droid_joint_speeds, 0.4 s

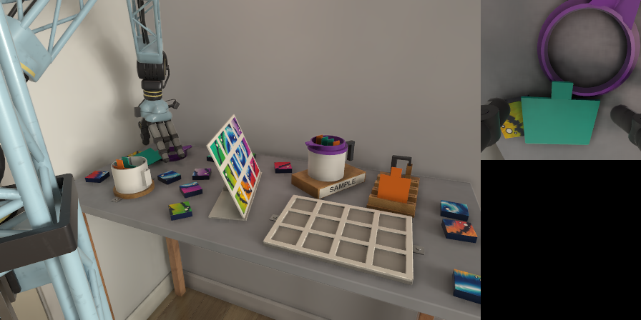R joints 65 43 37 105 -25 38 145, 617 -371 52, 13 9 -99, -94 -29 -16, 102, tips 0 -63 176, 30 122 159, 0 61 178, -30 125 157. Torso joints 445. Base. Camera -460 -209 420, 84 -38 -39, -43 -90 -5

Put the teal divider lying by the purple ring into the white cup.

[-0.05, -0.01, -0.06, 0.04, -0.04, -0.11, 0.06, 0.33, 0.000, 0.000, 0.000, 0.000, 0.000, 0.000, 0.000, 0.000, 0.000, 0.000, 0.000, 0.000, 0.000, 0.000, 0.000, 0.000]
